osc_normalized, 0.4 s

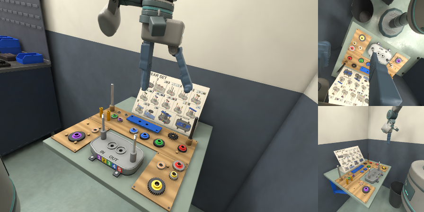R 333 -348 378, 0 0 -100, 0 100 0, 90. Base. Camera -7 -435 503, 88 13 -45, 22 -96 16

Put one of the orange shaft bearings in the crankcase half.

[-0.002, 0.002, 0.001, 0.000, 0.000, 0.000, -1.00, 0.241, -0.204, 0.215]
